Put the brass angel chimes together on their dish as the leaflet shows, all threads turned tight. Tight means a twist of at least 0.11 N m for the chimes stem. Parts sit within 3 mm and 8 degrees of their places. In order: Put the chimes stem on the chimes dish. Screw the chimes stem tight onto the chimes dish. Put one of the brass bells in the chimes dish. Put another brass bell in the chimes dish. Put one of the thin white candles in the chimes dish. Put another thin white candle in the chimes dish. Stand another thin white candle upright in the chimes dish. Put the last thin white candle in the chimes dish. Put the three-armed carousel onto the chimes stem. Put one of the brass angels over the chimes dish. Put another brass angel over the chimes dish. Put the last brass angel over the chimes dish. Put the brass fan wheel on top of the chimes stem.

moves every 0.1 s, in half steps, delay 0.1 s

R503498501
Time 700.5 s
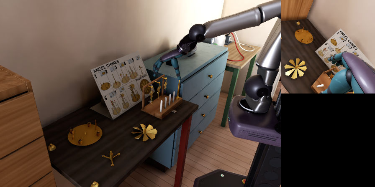C529 R535613489500600500406500533096t515488623i521606624m504606625r487607622l472604602e645533478

R503494501
R501484502e500486500
R501468502e500468500
R501452502e500452500
R503436501e502446499
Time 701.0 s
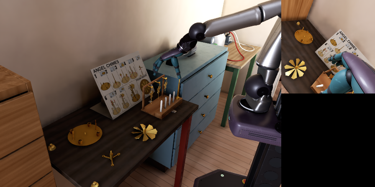C529 R534610489500600500406500533096t515488623i521606624m504606625r487607622l472604602e646529478

R503434501e504444500
R503436501e503444501
R503442501e500444500
R503444501e500444500
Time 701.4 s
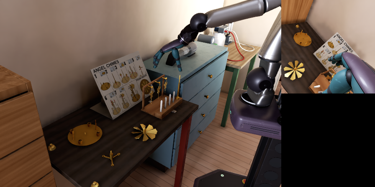C529 R534601489500600500406500533096t515488623i521606624m504606625r487607622l472604602e646523478

R503442501e500444500
R503444501e500444500
R503444501e500444500
R501444502e500444500
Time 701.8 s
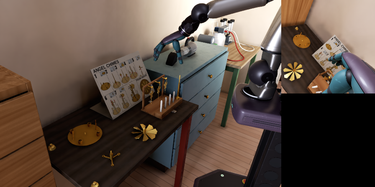C529 R535591489500600500406500533096t515488623i521606624m504606625r487607622l472604602e646512478

R501444502e500444500
R501452502e496444500
R503466501e496452500
hold
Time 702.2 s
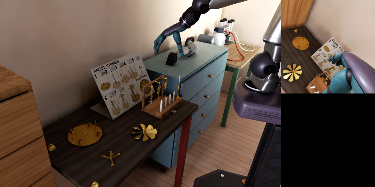C529 R534582489500600500406500533096t515488623i521606624m504606625r487607622l472604602e646503478

hold
hold
hold
B500501499
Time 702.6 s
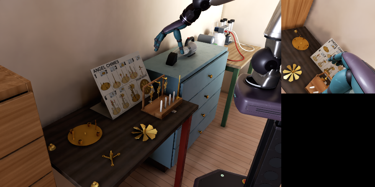C529 R535581489500600500406500533096t515488623i521606624m504606625r487607622l472604602e645501478

B503508494
B509521486
B516536476
B520547469
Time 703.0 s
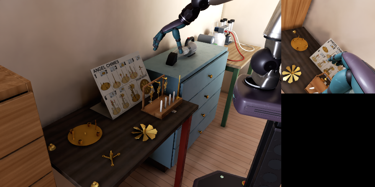C529 R532581489500600500407500536096t515488623i521606624m504606625r487607622l472604602e643501475

B522551466
B522549467
B519543471
B514531478
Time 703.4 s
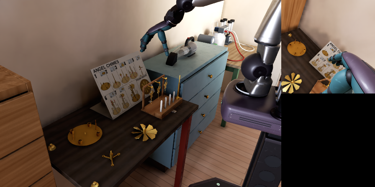C529 R516581483500600500411500545096t515488623i521606624m504606625r487607622l472604602e627501460

B507516488
B505507494
B510511492
B519522485
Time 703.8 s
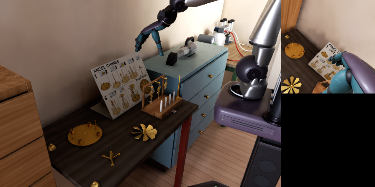C529 R512581484500600500412500548096t515488623i521606624m504606625r487607622l472604602e620501454

B529534477
B536541472
B540544469
B539543470
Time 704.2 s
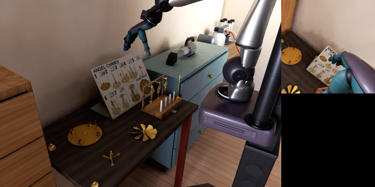C529 R496581484500600500416500554096t515488623i521606624m504606625r487607622l472604602e604501449

B535539472
B528532477
B519522484
B508510493
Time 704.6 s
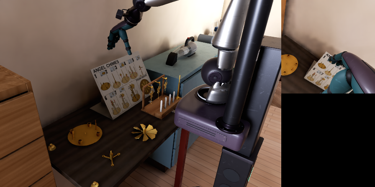C529 R477581488501600500421500561096t515488623i521606624m504606625r487607622l472604602e581501443

hold
hold
hold
hold
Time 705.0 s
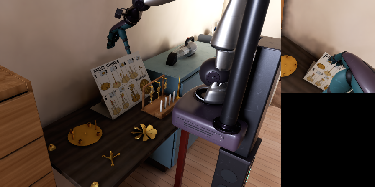C529 R479581488500600500421500561096t515488623i521606624m504606625r487607622l472604602e581501443

hold
hold
hold
hold
Ri499500500m500496500
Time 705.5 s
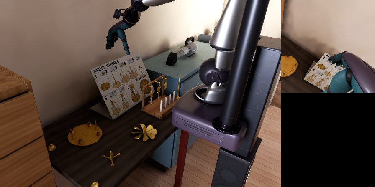C529 R478581488500600500421500561096t515488623i521606624m504606625r487607622l472604602e580501443

Ri497500500m500476497r500484501l500495502
Ri496500500m501449480r500456492l502471507
Ri495500500m502445456r502438465l506442491
Rm502466457r503452448l507442463
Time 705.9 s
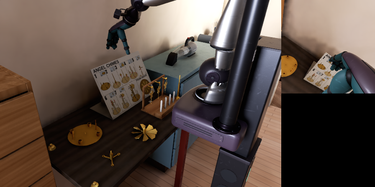C529 R478581488500600500421500561083t515488623i518605624m505566614r487574619l473585608e580501443

Rm501488473r502479458l505467455
Rl501493467
Rm500499495r500500495l500500489
Rr500500498l501500498
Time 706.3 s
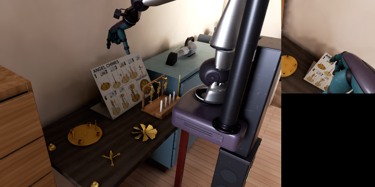C529 R478581488500600500421500561072t515488623i515605624m506544578r490540570l478539563e580501443

Rr500500498l501500498
Rr500500498
Rr500500498
Rr500500498l500500499
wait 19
R520502517498496501500t500509502i500485502
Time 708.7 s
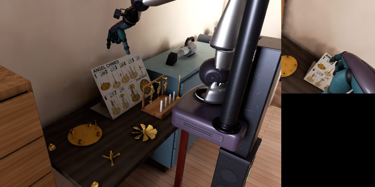C529 R478581488500600500421500561072t515488623i515605624m506544575r490540566l479539560e580501443

R540506537495490504500t500512502i500483502
R569512565493482504500t500512501i500485501
R590518586490476506500t500510500i500489500
R607518603488472508500t500509500i500489500
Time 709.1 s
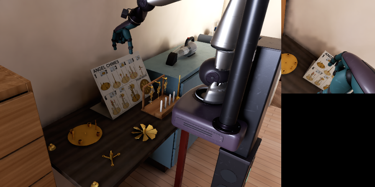C529 R484582494499600497417501556051t515500625i515588626m506544575r490540566l479539560e582501442

R615520612487468509500t500510500i500489500
R619520617487466509500t500510500i500489500
R622522620487466509500t500509500i500495500
R621522622487466509500t500508500i500494500
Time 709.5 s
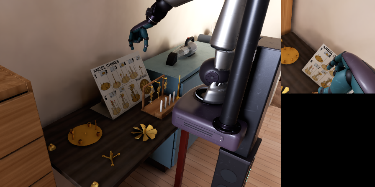C529 R502586511497599489409502542032t515512625i515574626m506544575r490540566l479539560e580501442

R621522622485464507500t500509500
R623526621485464507500t500502499i500494499
R623532621487464506500t501513497i502485496m500500498r500501498l500501498
R622546617485466505500t500503499i500497499m500500499r500501500l500501500
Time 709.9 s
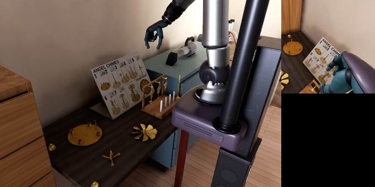C529 R521590530496598480403501524021t515520624i515569625m506544574r490540566l479539560e563502455

R618564612485468505500t501513498i501491498m500500498r500501498l500500499
R610586603484470503500t499497501i498509502m500500501r500500501l500499501
R602604594486472502500t499497501
R594616588487474500500e501610663
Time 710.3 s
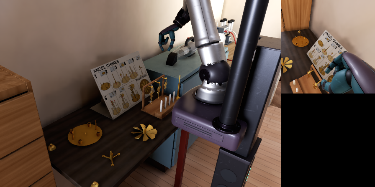C529 R541602549499596471400501505015t515526624i515567625m506544574r490540566l478539559e551516489

R589622582487476500500e513618650
R581618575490478501500
R572608565490480501500
R557586551493484501500
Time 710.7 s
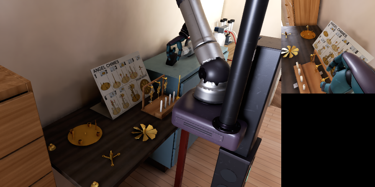C529 R553619561503594465400500493018t515523624i515570625m506544574r490540566l478539560e553530507

R545566537494488500500
R527540522
R513520509
hold
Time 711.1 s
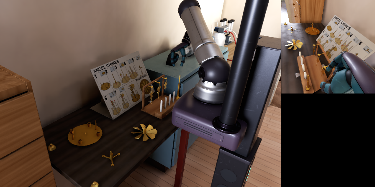C529 R560629567505593462401500487019t515523624i515570625m506544574r490540566l478539560e558544519

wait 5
R502496496
hold
hold
hold
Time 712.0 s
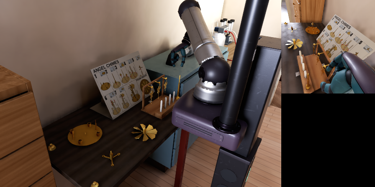C529 R560629567505593463401500487019t515523624i515570625m506544574r490540566l478539560e558544519

R501520489
R501544480
R502576466e487522509
R503598458e485530513
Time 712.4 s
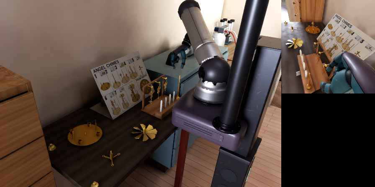C529 R560635565505593463401500487019t515523624i515570625m506544574r490540566l478539560e558545520

R504610452e485536516
R506612452e492538518
R506604455e494540518
R506594458e496538517
